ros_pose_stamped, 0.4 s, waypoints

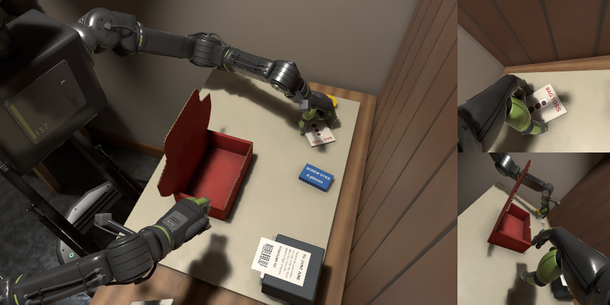R 498 -3 130, 0 26 -97, 0 97 26, 60, tips 15 9 124, 23 85 126, 6 84 125, -10 40 66, -22 39 59. L 570 482 26, 14 -10 -99, -63 -78 0, 48, tips 15 -1 124, 15 -85 126, 6 -43 66, -10 -41 58, -21 -41 53. Base. Camera 792 -224 895, -36 45 -81, 81 58 -3
right_pose: {position: {x: 0.4981, y: -0.0028, z: 0.1302}, orientation: {x: 0.002, y: 0.991, z: 0.130, w: 0.001}}
right_gripper: {position: 0.0605}
right_thumb: {thumb_x: 0.0152, thumb_y: 0.0090, thumb_z: 0.1240}
right_index: {index_x: 0.0233, index_y: 0.0846, index_z: 0.1258}
right_middle: {middle_x: 0.0064, middle_y: 0.0845, middle_z: 0.1249}
right_ring: {ring_x: -0.0097, ring_y: 0.0401, ring_z: 0.0657}
right_little: {little_x: -0.0217, little_y: 0.0395, little_z: 0.0592}
left_pose: {position: {x: 0.5700, y: 0.4824, z: 0.0262}, orientation: {x: 0.940, y: -0.332, z: 0.081, w: 0.026}}
left_gripper: {position: 0.0482}
left_thumb: {thumb_x: 0.0152, thumb_y: -0.0012, thumb_z: 0.1244}
left_index: {index_x: 0.0153, index_y: -0.0853, index_z: 0.1255}
left_middle: {middle_x: 0.0063, middle_y: -0.0434, middle_z: 0.0656}
left_ring: {ring_x: -0.0096, ring_y: -0.0407, ring_z: 0.0578}
left_little: {little_x: -0.0214, little_y: -0.0405, little_z: 0.0526}
base: {forward: 0.0000, left: 0.0000, turn_left: 0.000}

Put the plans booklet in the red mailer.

right_pose: {position: {x: 0.4979, y: -0.0027, z: 0.1304}, orientation: {x: 0.003, y: 0.992, z: 0.128, w: 0.000}}
right_gripper: {position: 0.0601}
right_index: {index_x: 0.0233, index_y: 0.0847, index_z: 0.1258}
right_ring: {ring_x: -0.0097, ring_y: 0.0405, ring_z: 0.0654}
right_little: {little_x: -0.0215, little_y: 0.0395, little_z: 0.0593}
left_pose: {position: {x: 0.5700, y: 0.4831, z: 0.0324}, orientation: {x: 0.941, y: -0.328, z: 0.079, w: 0.028}}
left_gripper: {position: 0.0345}
left_thumb: {thumb_x: 0.0155, thumb_y: -0.0206, thumb_z: 0.1242}
left_index: {index_x: 0.0164, index_y: -0.0677, index_z: 0.1244}
left_middle: {middle_x: 0.0063, middle_y: -0.0444, middle_z: 0.0632}
left_ring: {ring_x: -0.0106, ring_y: -0.0419, ring_z: 0.0565}
left_little: {little_x: -0.0215, little_y: -0.0417, little_z: 0.0513}
base: {forward: 0.0002, left: 0.0001, turn_left: 0.000}
